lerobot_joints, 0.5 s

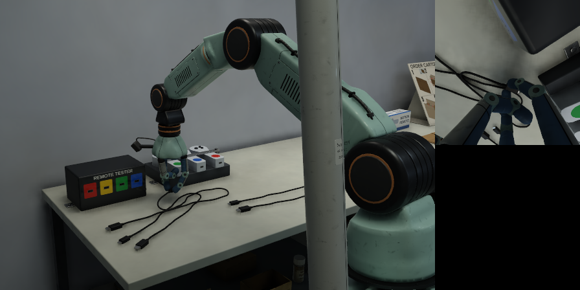R joints -5 47 68 -1 57 71, 607 54 36, 0 0 -100, 41 -91 0, 19, tips 0 28 102, 11 3 148, -13 5 149. Torso joints 258. Base. Camera -467 661 525, 78 -56 -29, -58 -82 1
{"j1.pos": -4.9, "j2.pos": 46.5, "j3.pos": 67.9, "j4.pos": -0.7, "j5.pos": 56.8, "j6.pos": 70.7, "grip.pos": 13, "thumb_x.pos": 0.0, "thumb_y.pos": 28.1, "thumb_z.pos": 102.0, "index_x.pos": 10.6, "index_y.pos": 2.6, "index_z.pos": 147.6, "middle_x.pos": -12.8, "middle_y.pos": 4.7, "middle_z.pos": 149.1, "t1.pos": 258.3, "forward.pos": 0.0, "left.pos": 0.0, "turn_left.pos": 0.0}

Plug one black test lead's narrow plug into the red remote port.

{"j1.pos": -4.9, "j2.pos": 45.7, "j3.pos": 67.7, "j4.pos": -0.7, "j5.pos": 57.8, "j6.pos": 70.7, "grip.pos": 3, "thumb_x.pos": 0.0, "thumb_y.pos": 28.3, "thumb_z.pos": 102.6, "index_x.pos": -3.9, "index_y.pos": 1.5, "index_z.pos": 140.7, "middle_x.pos": 1.8, "middle_y.pos": 3.5, "middle_z.pos": 142.7, "t1.pos": 258.3, "forward.pos": -0.1, "left.pos": -0.1, "turn_left.pos": 0.0}
